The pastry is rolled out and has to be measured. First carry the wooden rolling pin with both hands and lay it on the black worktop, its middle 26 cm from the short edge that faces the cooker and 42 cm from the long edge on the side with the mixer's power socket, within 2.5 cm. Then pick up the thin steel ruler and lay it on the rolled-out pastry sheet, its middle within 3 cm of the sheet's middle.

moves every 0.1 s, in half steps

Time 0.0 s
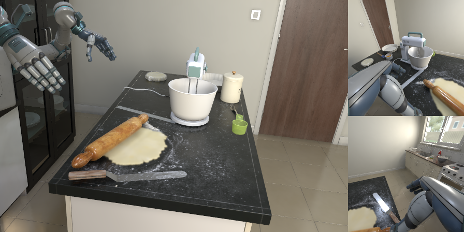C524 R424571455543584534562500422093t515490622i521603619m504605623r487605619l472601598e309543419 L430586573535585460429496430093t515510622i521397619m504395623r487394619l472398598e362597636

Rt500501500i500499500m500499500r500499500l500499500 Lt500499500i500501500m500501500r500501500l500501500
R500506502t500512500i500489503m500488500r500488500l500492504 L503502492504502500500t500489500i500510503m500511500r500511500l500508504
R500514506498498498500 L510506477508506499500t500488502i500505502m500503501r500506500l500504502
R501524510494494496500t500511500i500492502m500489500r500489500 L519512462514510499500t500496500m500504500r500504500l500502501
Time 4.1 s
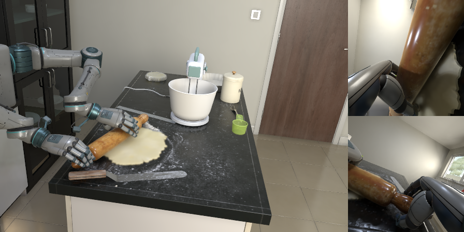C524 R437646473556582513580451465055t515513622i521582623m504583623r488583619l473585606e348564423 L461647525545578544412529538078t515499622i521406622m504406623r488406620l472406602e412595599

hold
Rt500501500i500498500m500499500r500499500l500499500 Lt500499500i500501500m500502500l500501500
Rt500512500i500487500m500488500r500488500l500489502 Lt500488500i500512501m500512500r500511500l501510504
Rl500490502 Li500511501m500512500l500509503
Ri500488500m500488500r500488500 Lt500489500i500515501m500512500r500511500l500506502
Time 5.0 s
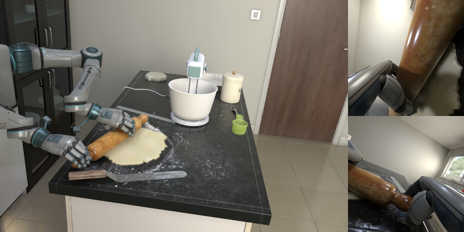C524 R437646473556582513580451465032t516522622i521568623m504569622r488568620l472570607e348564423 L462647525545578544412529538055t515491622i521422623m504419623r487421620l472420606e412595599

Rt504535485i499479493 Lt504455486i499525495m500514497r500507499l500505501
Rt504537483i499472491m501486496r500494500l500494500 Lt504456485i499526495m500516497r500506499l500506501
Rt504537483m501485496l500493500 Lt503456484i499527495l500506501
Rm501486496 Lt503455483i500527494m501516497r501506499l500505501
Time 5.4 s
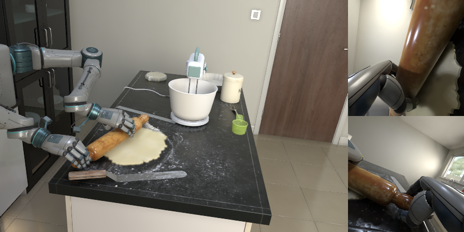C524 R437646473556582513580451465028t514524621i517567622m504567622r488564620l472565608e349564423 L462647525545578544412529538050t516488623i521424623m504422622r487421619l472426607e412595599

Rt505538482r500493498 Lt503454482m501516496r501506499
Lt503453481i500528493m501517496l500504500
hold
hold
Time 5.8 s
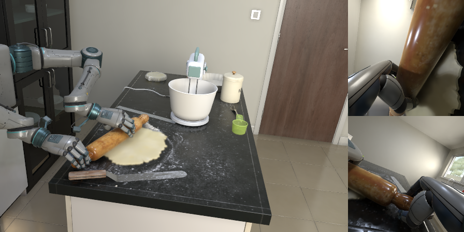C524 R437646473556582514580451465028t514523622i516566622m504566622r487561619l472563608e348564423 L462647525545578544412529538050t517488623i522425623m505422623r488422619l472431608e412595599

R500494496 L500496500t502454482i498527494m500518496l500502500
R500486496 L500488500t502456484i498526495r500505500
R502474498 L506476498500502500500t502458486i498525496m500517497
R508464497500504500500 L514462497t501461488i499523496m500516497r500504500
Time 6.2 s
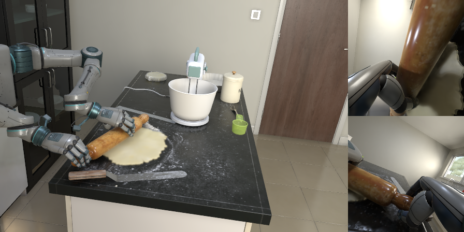C524 R437644473555582514580451465028t514523622i516566622m504566622r487561619l473563608e347562423 L462645524545578544412529539050t518489623i521424623m505423623r488422619l472432608e412594599

R510464499 L518460499500502500500t500466490i499521496m500514497
R512470499500506498500e496490504 L520468498500502500500t499473493i499517497m500512497r500503500e496498506
R508482499 L516476497t498478495i499514498m500510498r500502500
R504492498 Lt498482497i500511499m500509499
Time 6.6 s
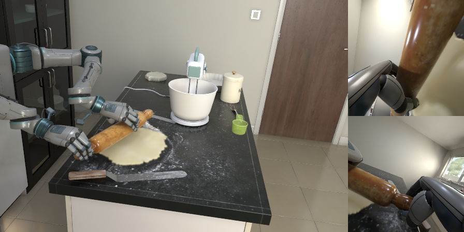C524 R440638473556582512579451463028t514523621i516566622m504566622r487561619l473563608e346560424 L466639524546578543413528541051t518490623i521425623m505423624r488423620l472432608e412593600

Lt498479496i500512499m500509498
L498494500t499471493i499516498m500511498r500503499
Ri504473491r501496499 Lt500460488i499521496m500514496r500504499
R504492500500502500500 L508490499498502500500t500457486i499523495m500515496r500504499
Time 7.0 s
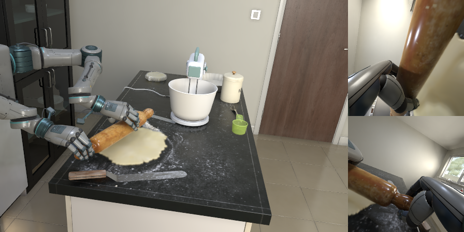C524 R440638473556582512579451463028t514523621i517566622m504566622r487561619l473563608e346560424 L466638524546577543413529541051t518490623i521425623m505424624r488423619l472432608e412593600

R514482499500504500500 L522482496498504500500
R528476502500508498500t503539482i500475492 L540474493500506500500
R540472501498510498500 L557468489500510498500t500456485i499523495
R552472502498512498500 L575470486498514498500t500457486i499522495
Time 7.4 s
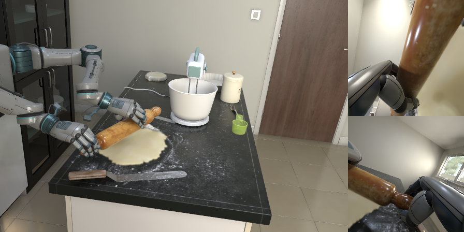C524 R446633472557582509577451459027t516524621i522566623m505565622r487561619l472563608e349558427 L474634522549577541416530545050t519490623i522426623m504424624r488424619l472432608e412592600

R564476501498516498500 L591474485498516498500t500460488i499520496m500513497e505508488
R570484502498518498500 L599480484498518498500t499463489i499519497r500503500
R572490502498518498500 L601488484498518498500t498466491i499517497m500512497r500502500
R572498502498516498500 L601494482500518498500t497469492i499516497m500511497
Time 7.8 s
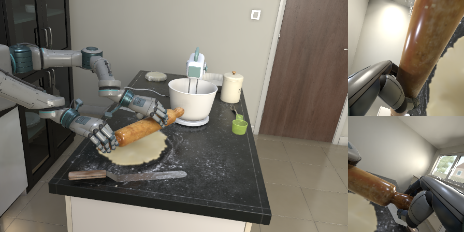C524 R461630473558581501571450450027t516524621i523566623m505565622r487561619l472563608e357559437 L496631518554577533422531555051t519490623i521425623m504424624r487424619l472432608e413594596

R572504502498516496500e548538548 L599502482498518498500t497472494i499515498m500510498
R574512502498518496500e548548552 L599508482498518498500t497474494i500514498e518496452
R572522502496518498500 L597516484498518498500t497470493i500516498e519484442
R568530502496516498500 L593522484498516498500t497468492i500517497m500511497e519484434
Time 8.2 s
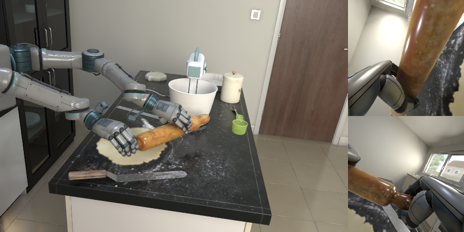C524 R478633473559581492563449442027t515524621i523566623m505565622r487561619l472563608e368569448 L518633514559577525430532564051t519490623i521425623m504424624r487424619l472432608e417593585

R562540503498514498500 L581536487498514498500t497465491i499519497m500512497e516492426
R548548502498512498500 L565538491500512496500t497464490i499520497m500513497e510502429
R532548499498508498500 L546538492500508496500t497463489i499520496r501503500e505512439
R514540499498504498500 L522532498500504498500e501514462
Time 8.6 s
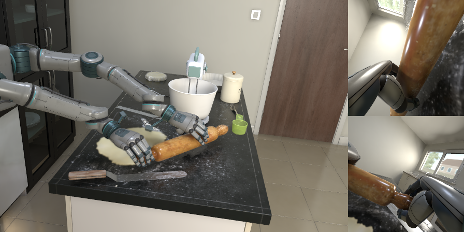C524 R488641474558580487558448437027t515524621i523566623m505565622r487561619l473563608e374583460 L532642511561577520436533569051t519490623i521425623m504424624r487424619l472432608e420594570

R504528498 L508522501500502500500t496464490e502510476
R498514498 L500510502t496465490i499518497e501502488
L498502502t496463489i499520497
hold
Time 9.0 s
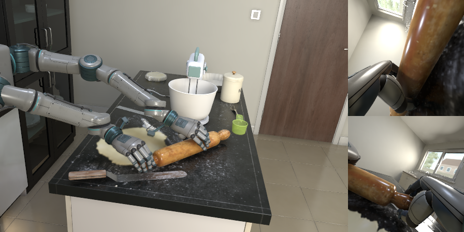C524 R490646474559580487557448436027t515524621i523566623m505565622r487561619l472563608e375587462 L534647511562577519437533570050t519490623i521426623m504424624r488424620l472432608e420595566

hold
Lt495465490i500519496m501512497
R498502496 L498498504t495470492i500517497m501511497
R498506496 L498502504t494472494i500515498m501510498r500502500
R498508496 L498506502t494470493i499516498
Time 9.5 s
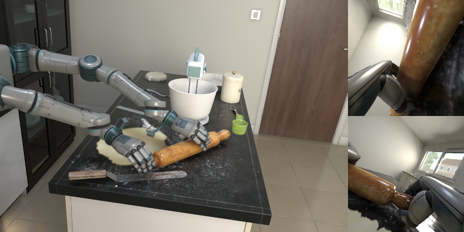C524 R490647474559580487557448436027t516524621i523566623m505565622r487561619l473563608e375588462 L534647511562576519437534570051t518490623i522425623m505424624r488424620l472432608e420596566

R498496500500500500500 L498496500500500500500t495465490i499519497m500512497r500503499
R498494498498500500500 L498494502t496465490
hold
L498496502r500503500
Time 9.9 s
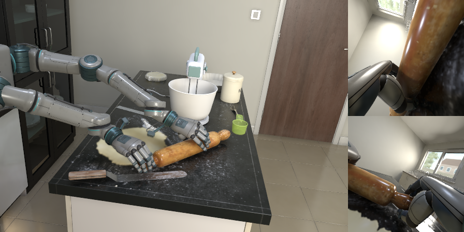C524 R490647474559580486557448436027t516524621i523566623m505565622r488561619l473563608e375588462 L534647511562577518437534570051t518490623i521425623m504424624r488423619l472432608e420596566

R498498498
hold
L498496504t496467491i499519497
R496500498 Lt496469492i499518497m500511497
L498498504t495470492i500517497
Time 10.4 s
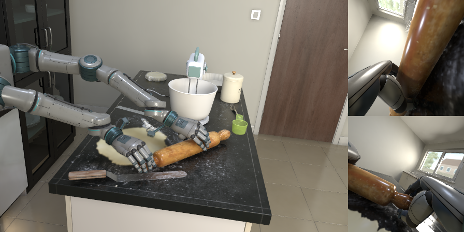C524 R490647474559580487557448436027t516524621i523566623m505565622r488561619l473563608e375588462 L534647511562577518437534570051t518490623i521425623m504424624r488423620l472432608e420596566

R496500496 Lt495471493
hold
Lt496465490i499519497m501512497
Lt497461488i499521496m501514496r500504499
Rt503538483i497474491 Lt497459487i499522496
R498502496 L498500504
R498504496 L498502504t497460488
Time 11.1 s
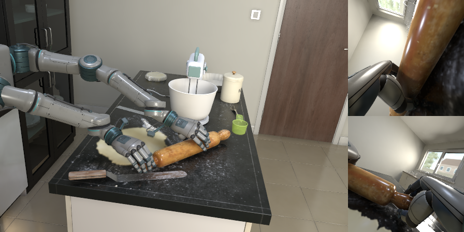C524 R490647474559580487556448436027t517523621i525566623m505565622r488560619l472563608e375588462 L534647511562576518437534570050t518490623i522425623m505424623r487424619l472432608e420596566

hold
Lt497463489i499521496m500513497r501503500
Lt496465490i499520497
Lt496466491i499519497m500512497
Rt501530490i496480494m500492497r500498499 L500504504t497474494i499514498m500509498r500502500
R500498498t500511498i498493499m500497499r500499500 L500504502t499491499i500505499m500503499r500501500
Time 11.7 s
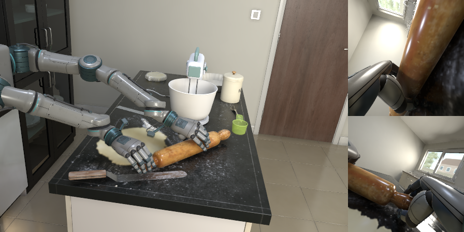C524 R490647474559580487556448436027t517523622i525566623m505565622r488560619l473563608e375588462 L534647511562576518437534570051t518490623i522424623m505423624r488423619l472432608e420596566

Rt500499500i500501500m500501500r500501500l500501500 L500502502t500501500i500499500m500499500r500499500l500499500
R500500498498500500500t500497500i501503500m500503500r500504500l500504500 Lt500503500i500497500m500497500r500497500l500496500
R500498498t500496499i501505500m500505500r500505500l500506500 L500502502t500505500i500496500m500495500r500495500l500494500
R496492500t498492499i500513499m500513500r500514500l500513500 L496494502t498512498i500484498m500485499r500484500l499480496
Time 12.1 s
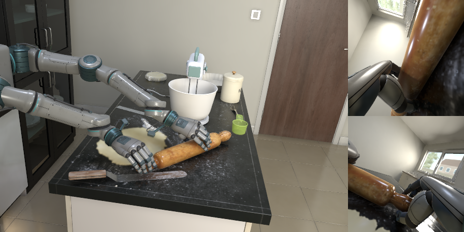C524 R490647474559580486556447436037t517518622i526570623m505569622r487564619l472567608e375588462 L534647511562576519437534570060t518494623i522419623m505418624r488419620l472427608e420596566

R492484503i497511499m500513500l500513499 L490486501t497511498i499484498m500486499r500488500
R490476505t498496500i496507500m500509500r500512500 L488476499t497503498i499489499m500492499l501487497
R488470505t499501500m500502500r500508500l500506499 L488472499t498497500i499499500l501495499
R490472503r500505500 L490472497t499495500i500503501m500502500
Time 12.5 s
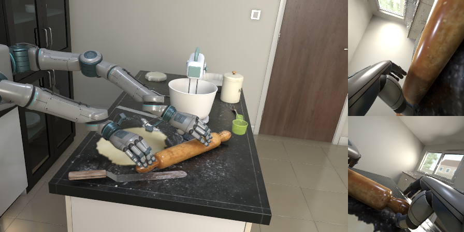C524 R487642474559580486556447437050t515514621i522579623m505579623r487578619l472580607e374583460 L532642511562576519437534570076t515499622i521407622m505408623r488408620l473411604e420592569

R492478501t500503500 L492480497l500497499
R496488500i499500500 L496490496t500498500
Rt500501501 Li500501500
L500500500
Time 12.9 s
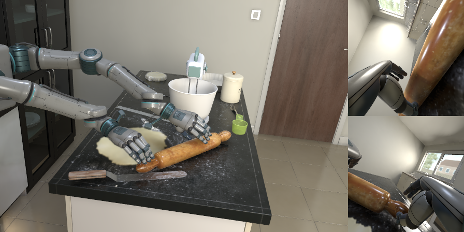C524 R487639474559580486556447437048t515516622i521579623m505579623r487580619l472581607e373580459 L531639510562576519437534570072t515496622i521409622m505409623r488408620l473409603e420590571

hold
R498496500 L498496500t500495500i500509501m499506500r500506500l500505502
R492478501 L494482498t500489500i500516501m499512500r500512500l500510503
R484458497 L488466497t500489500m500512500l500511503
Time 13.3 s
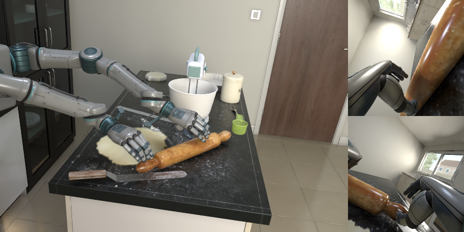C524 R486636474559580486556447437048t515516622i521579623m505579623r487580619l472581607e373578458 L530637510562576518437534570056t515489622i521420623m504417623r488416620l473415606e420589572

R471446486 L480446496t500491500i500509500m500512500r500511500l500510502
R458442471 L473430494t500495500i500504500m500505500r500505500l500508502e491444519
R448456448 L471422494t500496500m500505500r500505500l500502501
R444474430 L471424494t500495500r500504500l500502501
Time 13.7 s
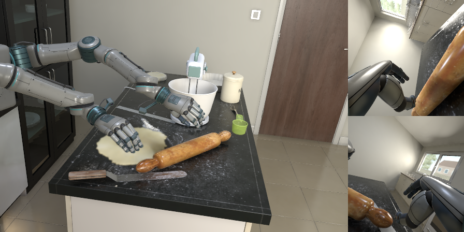C524 R476626466559580485556447437048t515516622i521579623m505579623r487580619l472581607e367566450 L525622509562576519437534570041t515482622i521426623m504425623r488424620l473423607e418579576

R452492430 L478440496t501495499i500506499m500504499
R465504443 L486460499t500499500i500501500m500501500
R476510456e479498462 L492474501t500499500l500501500e492476505
R486508471 L494482500i500497500e494478498
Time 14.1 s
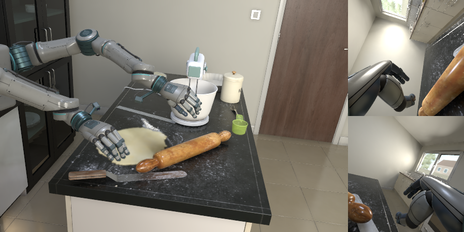C524 R469626454559580486556447437048t515516622i521579623m505579623r487580619l472581607e360561439 L522613509562576519437534570037t515479622i521428623m504427623r488427620l473425607e416572578

R493504485 Lt500499500
hold
hold
hold
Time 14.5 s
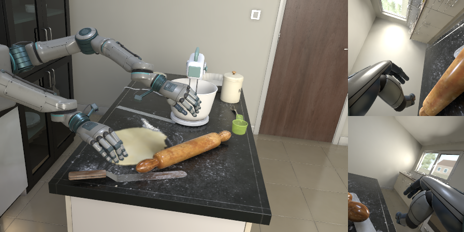C524 R468626453559580485556447437048t515516622i521579623m505579623r487580619l472581607e359562437 L521613509562576519437534570037t515478622i521427623m504427623r488427620l473425607e416571578

hold
hold
L498502500498498502500
L493512507495494506500e498492500
L487524513491488513500e496486500
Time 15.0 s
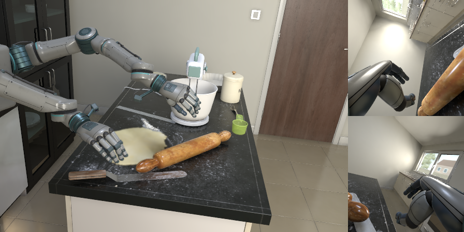C524 R468627453559580485556447437048t515516622i521579623m505579623r487580619l472581607e359562437 L520614509560578519435533568037t515478622i521427623m504427623r488427620l473425607e415570578

L480534524488478519500e494480500
L473544536484470525500e490474501
L468550553480460528500e486468501
L464556575478448530500e484462499
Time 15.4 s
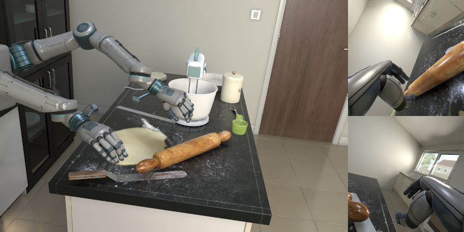C524 R468627453559580485556447437048t515516622i521579623m505579623r487580619l472581607e359561437 L514624517541589520417528548036t515478622i521427623m504427623r488427620l473425607e413565579

L460554596476438530500e480458504
L457550614476430528500e478458506
L451546632478420524500e474458506
L447536643479414518500e472458506
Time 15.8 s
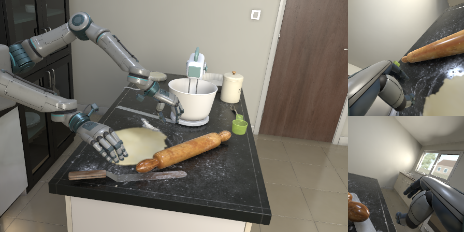C524 R469627453559580485556447437048t515516622i521579623m505579623r487580619l472581607e359561437 L504635542512598516401513495036t515478622i521427623m504427623r488427620l473425607e408556580

L442526649481410512500e471458508
L438516650483410507500e471460508
L437508638486414503500e471466508
L438504623488422501500e475472508
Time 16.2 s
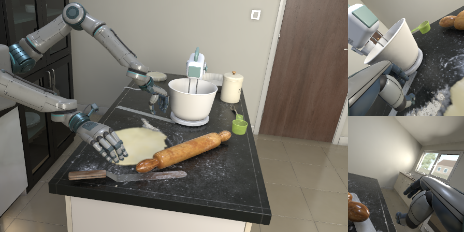C524 R468626453559580486556447437048t515516622i521579623m505579623r487580619l472581607e359561437 L490640573500600505425503434036t515478622i521427623m504427623r488427620l473425607e402547583

L444500601492434499500e476476506
L454498578496448498500e482482503
L468498551498464500500e490490501
L484498525500482500500
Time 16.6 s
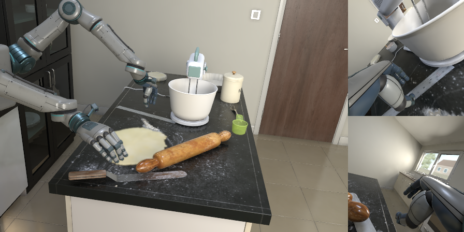C524 R468626453559580485556447437048t515516622i521579623m505579623r487580619l472581607e359561437 L480639590500600500458500409036t515478622i521427623m504427623r488427620l473425607e398543585

L495500506
hold
hold
L500500500500500500500
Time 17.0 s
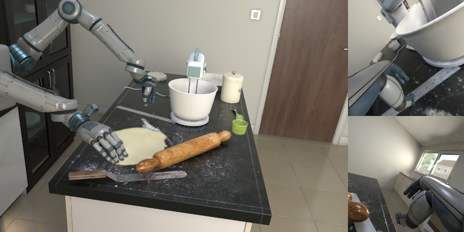C524 R468627453559580485556447437048t515516622i521579623m505579623r487580619l472581607e359561437 L479639591500600500460500409036t515478622i521427623m504427623r488427620l473425607e397543584

hold
L500504500500500502500t500498500i500501500m500501500r500503500l500503500
L500514498t501485497i500508499m500504499
L500524498498500504500t500497500i500502500m500501500
L500532498498500506500t501483495i500510499m500506499
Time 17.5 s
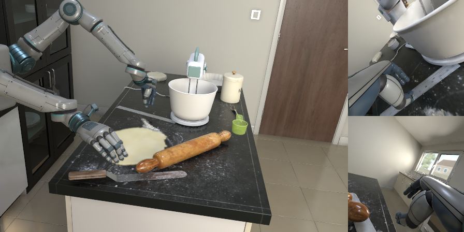C524 R468626453559580485556447437048t515516622i521579623m505579623r487580619l472581607e359561437 L479642591498600500460499409024t516470621i521431622m504429622r488429620l473428607e399544584

L500532500500500506500t500501500i500499500m500501500
L498528500500500506500t499505501
L498518498
L500506500
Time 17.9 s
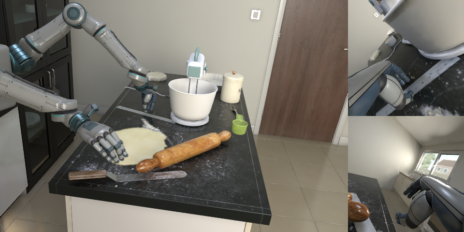C524 R469627453559580485556447437048t515516622i521579623m505579623r487580619l472581607e359561437 L479648591494600500460497408026t515472621i521431622m504431622r488430620l473428607e402548584

Lt500502501
L500500500
hold
L500504500
L500512500
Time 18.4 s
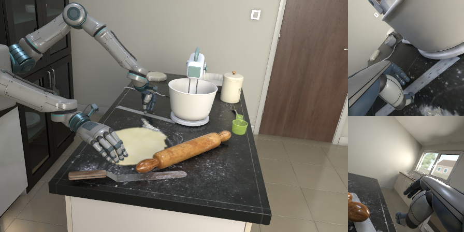C524 R469627453559580485556447437048t515516622i521579623m505579623r487580619l472581607e359561437 L479648591494600500460498408029t515474622i521431623m504430622r488430620l473428607e402548584

L500516498
L502516498
L500514500
L498514502500498502500
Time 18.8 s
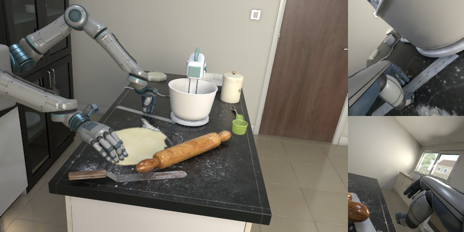C524 R468626453559580485556447437048t515516622i521579623m505579623r487580619l472581607e359561437 L479651591495600500460498409029t515474622i521431622m504430622r488430620l473428607e403549584

L498516502
L498518502t501497499i500498500
L498520502t501491498i500502500m500501500
Lt502485495i500505499m500503499
